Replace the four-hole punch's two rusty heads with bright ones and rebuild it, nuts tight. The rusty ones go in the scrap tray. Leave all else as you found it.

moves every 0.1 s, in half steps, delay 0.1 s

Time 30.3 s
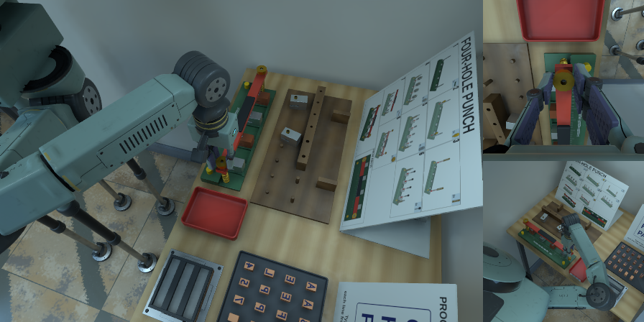C559 R479645338500600500405500533028e408585282

hold
hold
R500500500500480500500
R500500500500446500500
R500500500500416500500
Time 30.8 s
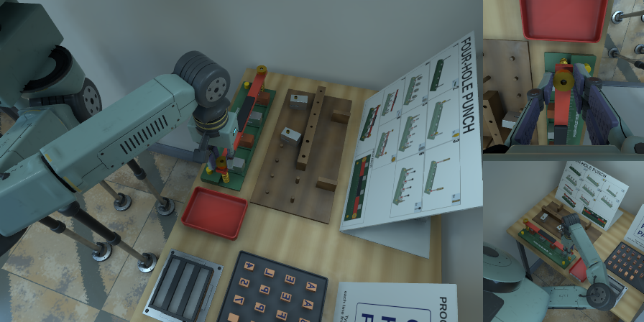C559 R479645338500600500401500515028e409588281

R500500500500398500500
R500500500500388500500
R500500500500386500500e520556487
R500500500500386500500e510526495
R500500500500382500500e504512498
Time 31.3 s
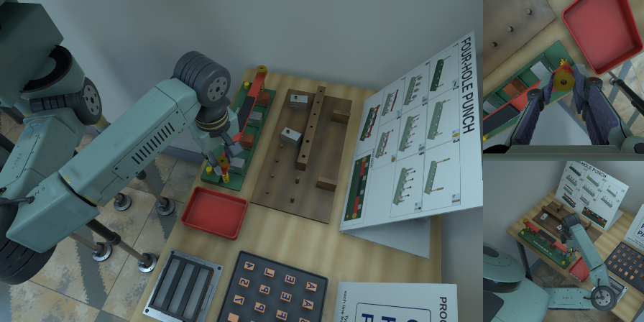C559 R479645338500600500434500425028e413599278

R500500500500384500500e497494501
R500500500500382500500e501504498
R498500499500386500500e497496501
R498500499500386500500e501508498
R498500499500382500500e497496501
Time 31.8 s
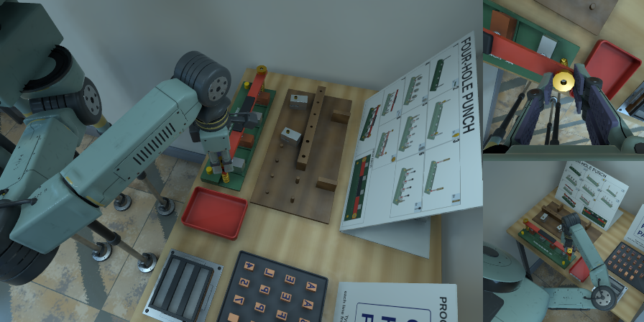C559 R479645338500600500522500402028e413599278

R500500500500382500500e501504498
R501500498500384500500e497494501
R501500498500386500500e501506498
R501500498500386500500e497500498
R501500498500384500500e499504497
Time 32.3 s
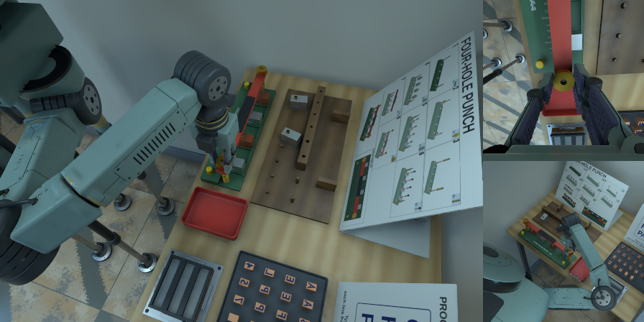C559 R479645338500600500596500472028e413599278

R501500498501382498500e494492501
R501500498500386500500
R501500498498386499500e498500499
R501500498499384497500e498504499
R501500498500384500500e496494500
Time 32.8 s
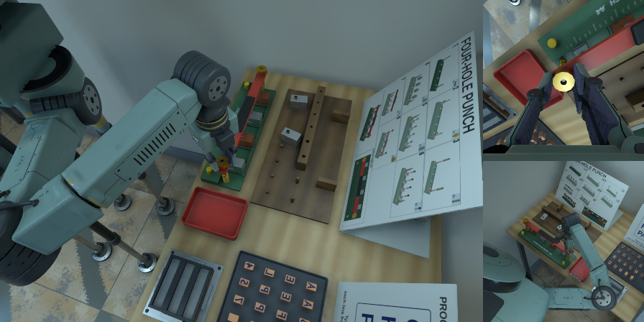C559 R479645338500600500564500577028e413599278

R501500498500382500500e500502500
R501500498501390498500e496498500
R501500498501402498500e497498501
R501502498500430500500
R500502500500466500500
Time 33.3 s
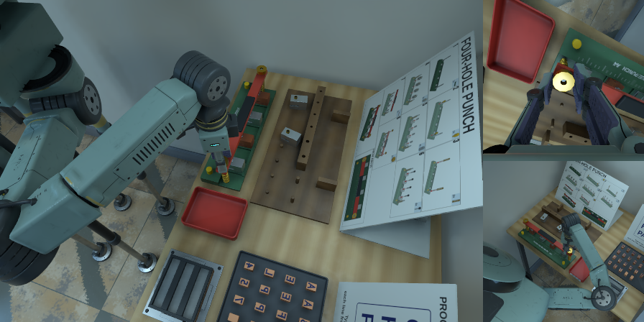C559 R479645338500600500483500599028e413599278

hold
hold
R500502500500500500510
R500502500500500500509
hold
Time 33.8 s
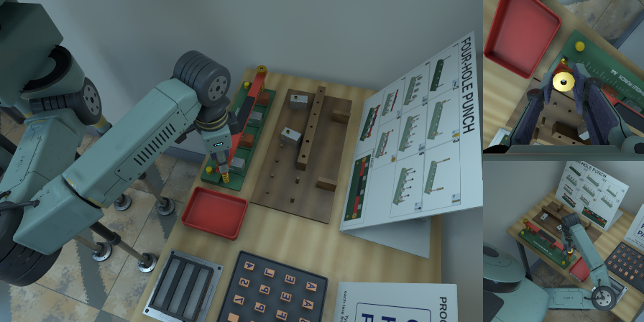C559 R479645338500600500474500597029e413600278

hold
R500498500501506498500
R500500500500534500500
R500500500500570500500
R502500501500596500500e485454509
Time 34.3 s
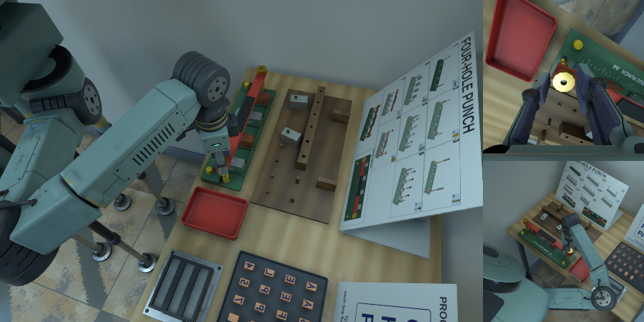C559 R479645338500600500500500600037e412597279

R500498500500608500500
R501498498500612500500
R500500500501616498500e490482505
R500500500501616498500e497500501
R500500500502616501500e498502499
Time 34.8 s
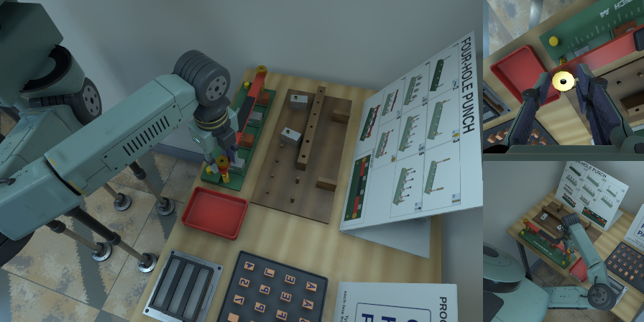C559 R479645338500600500579500561037e409588281

R500500500502616501500e501506498
R500500500500616500500e498500499
R500500500500616500500e500500500
R500500500500618500500e496490502
R500500500500618500500e501502498
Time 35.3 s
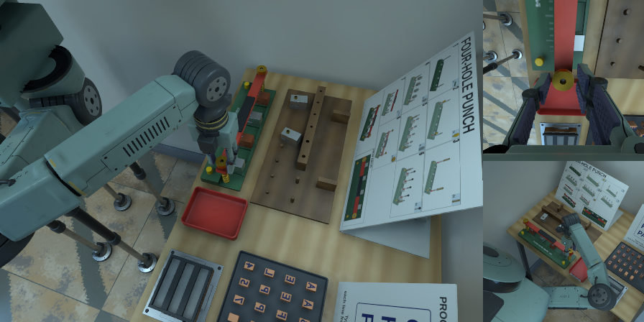C559 R479645338500600500592500461037e409589281

R500500500500616500500e501504498
R500502500500614500500e501504498
R500500500500614500500e501504498
R500500500500614500500e498500499
R500500500500614500500e497498501
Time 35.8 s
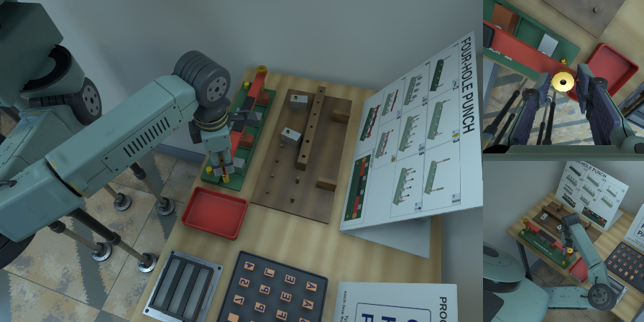C559 R479645338500600500510500401037e410589281

R500500500500616500500e496492502
R500500500500618500500e501504498
R500500500500616500500e500498500
R500500500500614500500e501504498
R500500500500616500500e501504498
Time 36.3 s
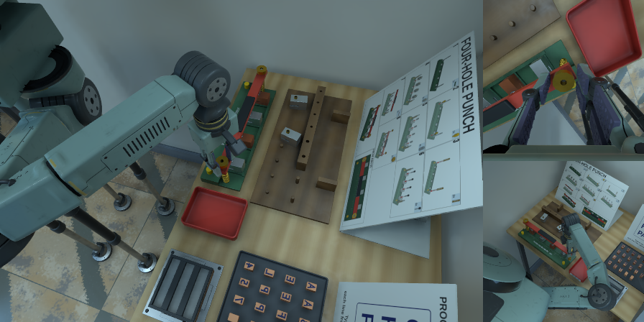C559 R479645338500600500413500451037e409589281

R500500500500614500500e501504498
R500500500500604500500
R500500500500588500500
R500500500500554500500
hold
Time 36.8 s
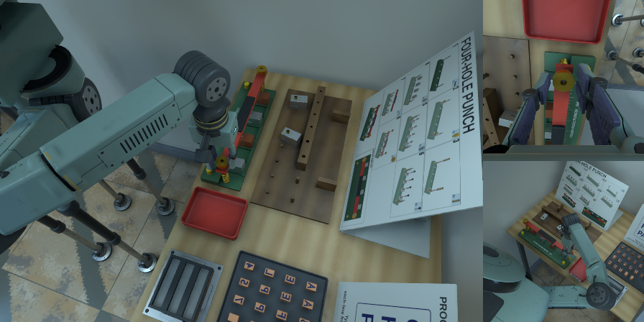C559 R479645338500600500404500529037e408585282

hold
R500500500500500500500
hold
hold
R500500500500500500472
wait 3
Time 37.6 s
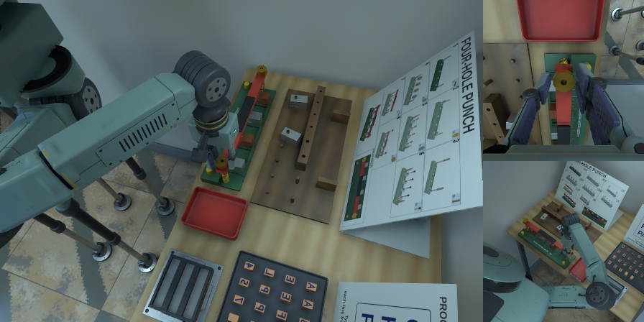C559 R479645338500600500405500532033e408584282

hold
hold
hold
hold
R500500500500494500500
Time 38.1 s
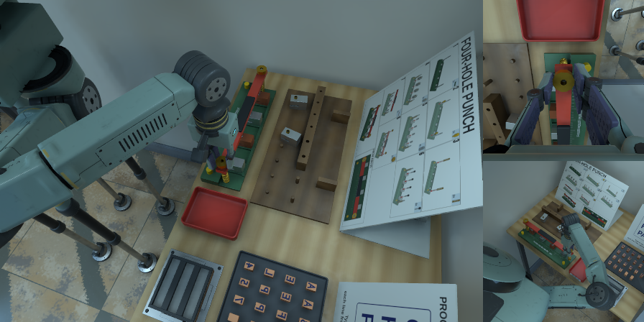C559 R479645338500600500405500533028e408584282

R500500500500464500500
R500498500500430500500
R500498500500406500500e515550484
R500498500500390500500
R500498500500386500500
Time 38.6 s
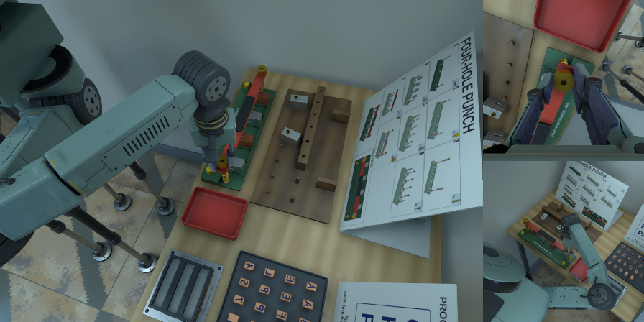C559 R479645338500600500401500489027e410590280

R500498500500384500500
R500498500500384500500e508520495
R500498500500384500500e504510498
R500498500500384500500e497494501
R500498500500384500500
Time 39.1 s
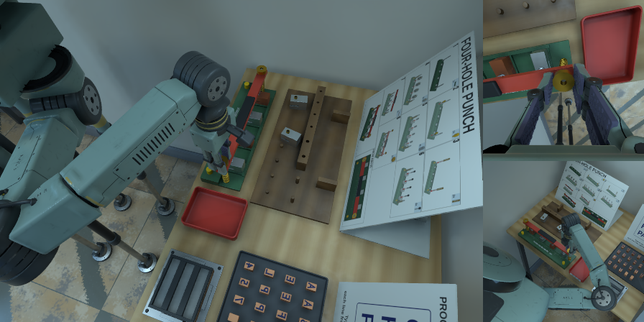C559 R479645338500600500460500408027e413599278

R500498500500384500500e497494501
R500498500500384500500e500500500
R500498500500384500500e497492501
R501498498500382500500e501504498
R500498500498384499500e497492501
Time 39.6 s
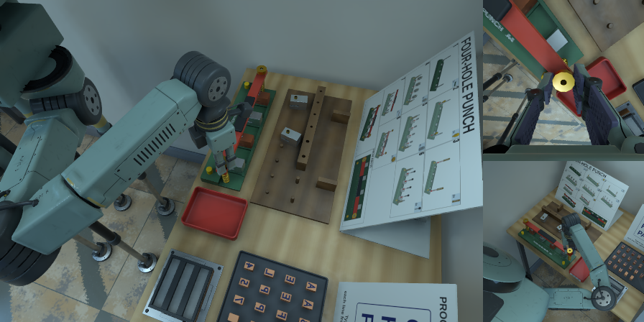C559 R479645338500600500569501428027e413599278

R501498498498386499500e501506498
R501498498500386500500e498500499
R501498498501384498500e500504500
R501498498501382498500e494492501
R501498498500382500500e501504498
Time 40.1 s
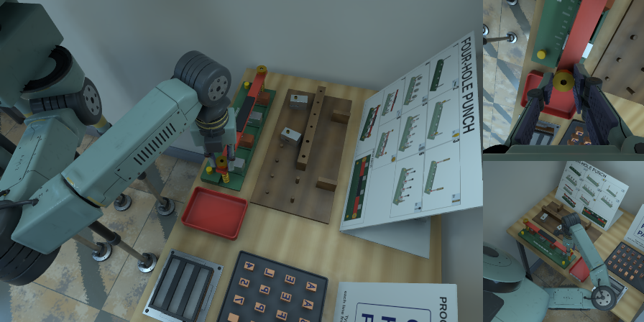C559 R479645338500600500599500514027e413599278

R501498498499382497500e497496501
R501496498499386497500e497496501
R500496500498384499500e497492501
R500498500500386500500e502500501
R500498500500396500500e498490503
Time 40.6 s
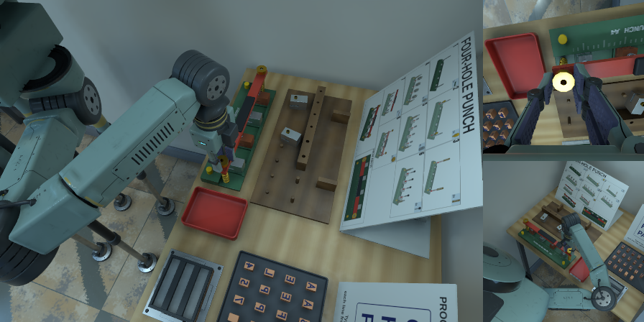C559 R479644338500600500535500594027e413599278

R500496500500414500500
R500496500500446500500
hold
hold
hold
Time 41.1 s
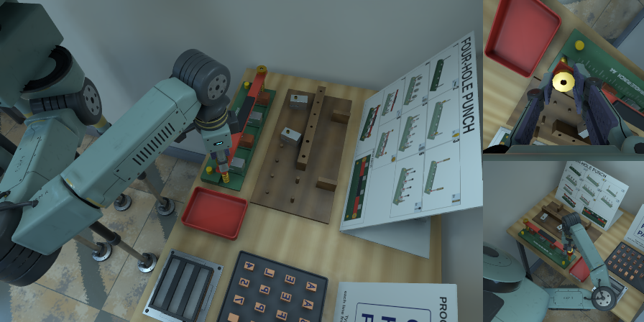C559 R479644338500600501474499597027e413600278

R503480499
R512462496500510500500
R539468487500542500500e514456516
R569486477500576500500e525452521
R588496470500598500500
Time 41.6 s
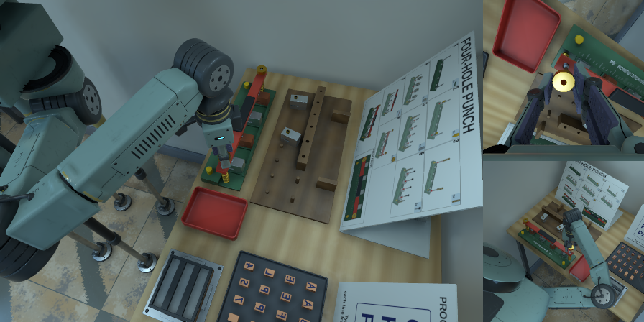C559 R483639337500600501487499599027e415595280

R593500469498604499500
R590500470498602499500
R594498467499604497500
R594500467499604497500e560506524
R593500469499604497500e565514525
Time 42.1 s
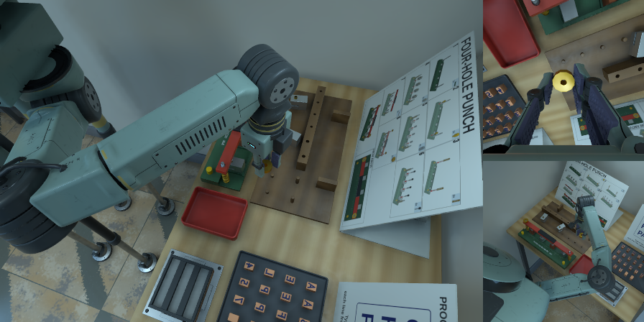C559 R507638329499600501570500571027e427586287

R596502468498606499500e566502535
R590504470498600499500
R581518473498592499500
R566540478499578497500
R539568487499544497500
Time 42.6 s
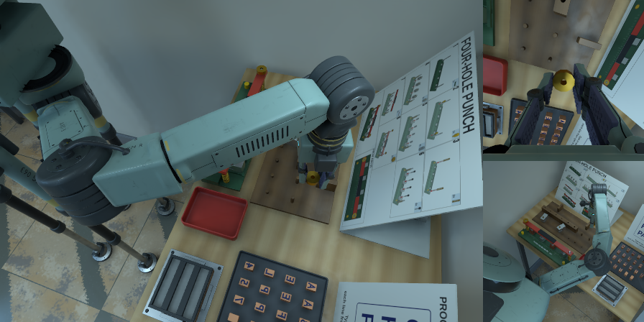C559 R530639321499600501599501488027e444588296

R518590495
R504588498498502499500
R501570498
R500540500
hold
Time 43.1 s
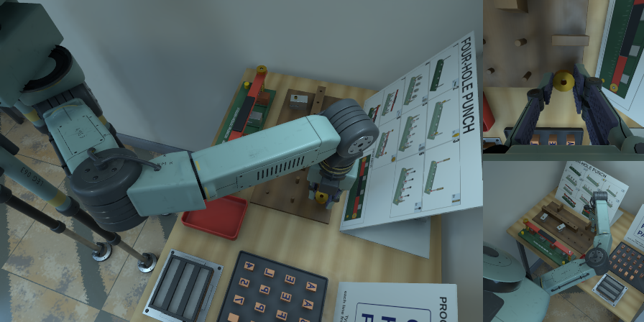C559 R536659319500600500595500469027e448596296

hold
hold
R499510502
R499522502
R500528500
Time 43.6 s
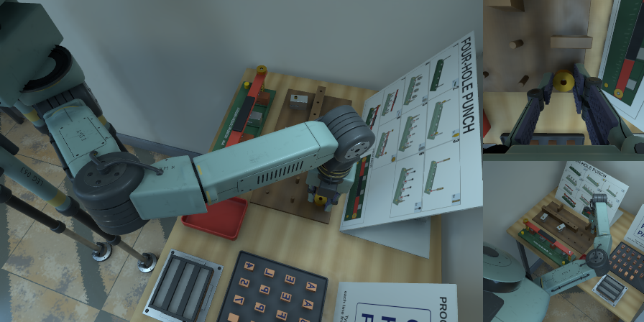C559 R536663320500600500595500469027e448598295

R500524500
R500514500
hold
R500500500
hold
R500500500500500500514
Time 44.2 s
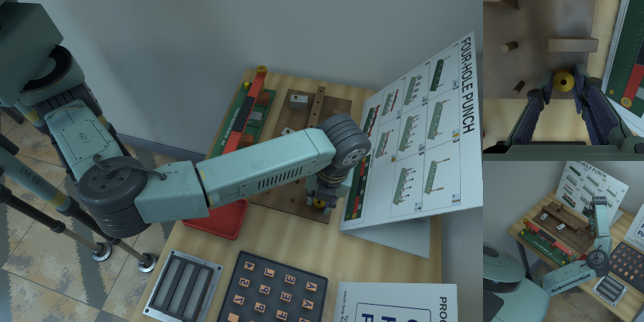C559 R536666320500600500595500469027e449600295

hold
hold
hold
R500494500
R500466500
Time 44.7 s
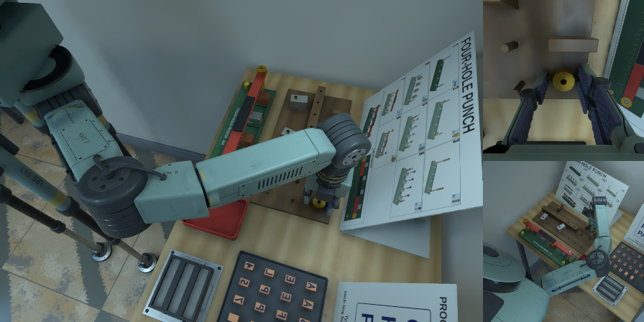C559 R536666320500600500595500469041e449600295

R500432500
R498408499
R499398502500502500503
R497398512500508500500
R492408528502518501500
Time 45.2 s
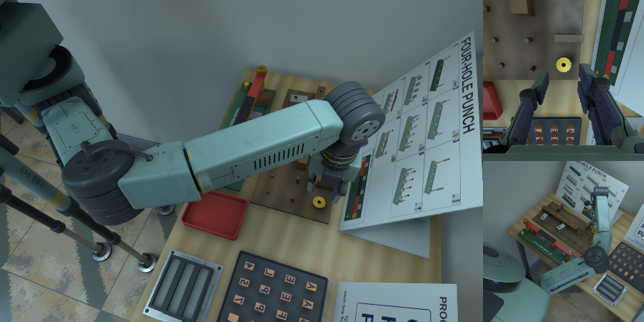C559 R535645320501600500595499467043e448592297

R482444558502544501500e499474513
R474476585500570500500e499482509
R469494601499582502500e506498506
R469498601502582501500e511498509
R470502599502580501500e517506511
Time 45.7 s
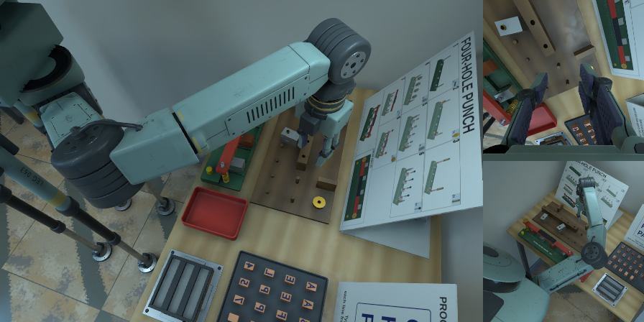C559 R529635341501600500560500420044e448585301

R468500603502582501500e520500517
R469500601502580501500e526508519
R468500603502582501500e527502524
R468500603502582501500e532506528
R468500603500582500500e532498535
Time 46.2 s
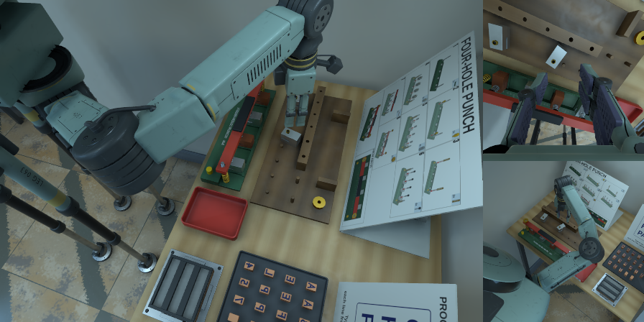C559 R521635366500600500498500400044e453585305

R468500603502582501500e538504541
R468500603502582501500e536500544
R469500601502580501500e536496549
R469498601502582501500e537498554
R469500601502582501500e537502557
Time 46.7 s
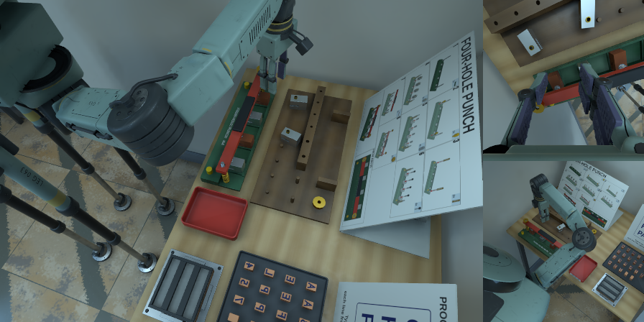C559 R511635396500600500425500433044e464585319

R469500597500578500500e538506560
R473500584500568500500e528498556
R480500561502550501500
R490500534502528501500
hold
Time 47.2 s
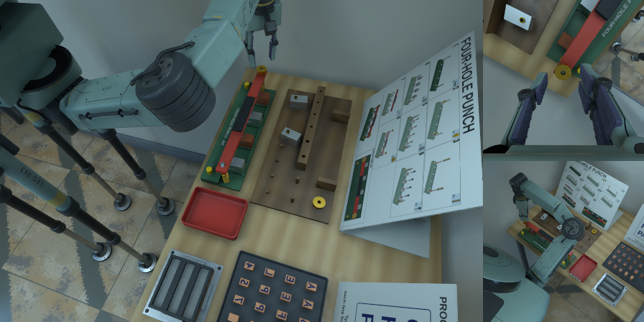C559 R505635414500600500402500479044e470584331

hold
hold
R500516500501502498500
R500532500501504498500
R500540500
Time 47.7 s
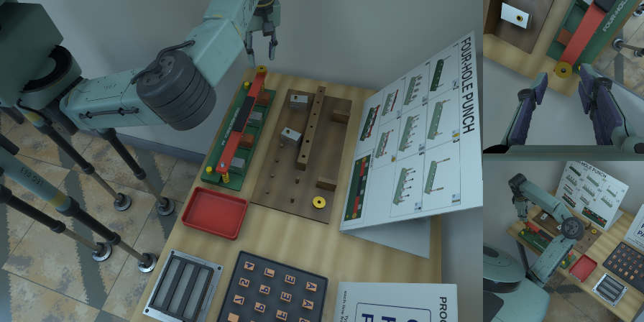C559 R505638415500600500402501482045e470584331

R500536500
R500534500
R500530500
R500518500
hold
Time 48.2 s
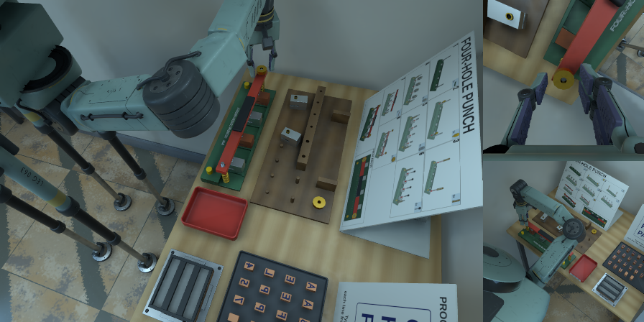C559 R505646415500600501402500482045e471587331

hold
R500500500500500500464
hold
hold
hold
hold
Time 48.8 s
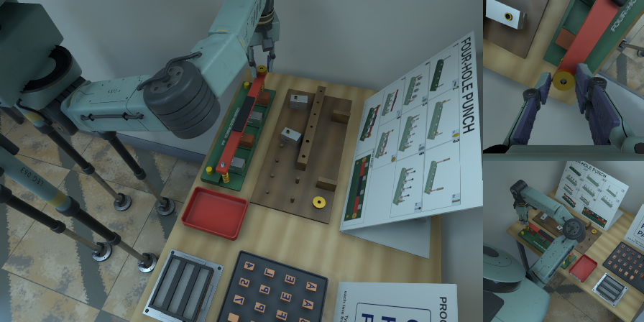C559 R505646415500600501402501482031e471588330

hold
hold
hold
R500500500500494500500
R500500500499464502500
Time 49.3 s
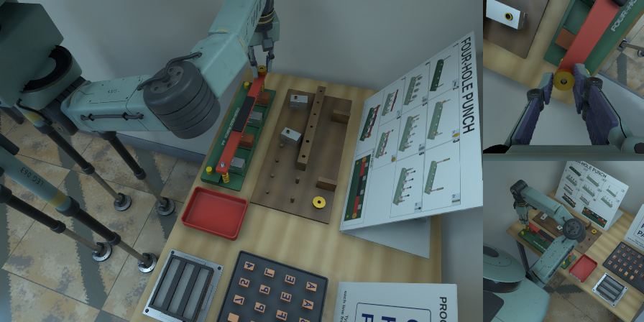C559 R505646415501600501402501482028e471588330

R500500500499432502500
R500500500500404500500
R500500500500390500500e513534499
R500500500498386499500
R500500500498384499500
